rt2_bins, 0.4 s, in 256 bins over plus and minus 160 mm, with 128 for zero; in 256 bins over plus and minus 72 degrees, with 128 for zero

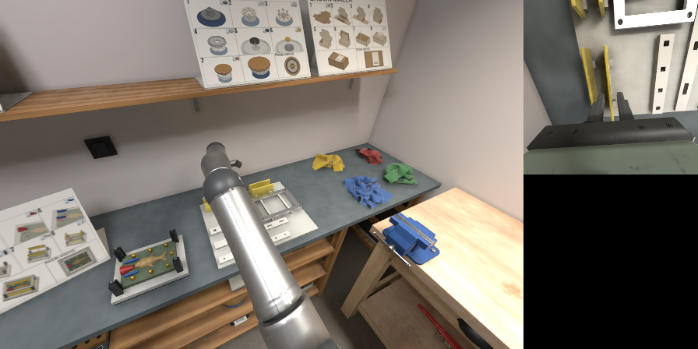R 731 -15 962, 0 0 -100, -100 0 0, 22. Base. Camera 12 114 1604, 73 -33 -60, -41 -91 0

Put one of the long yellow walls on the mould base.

0 128 127 125 128 128 128 203 128 128 128
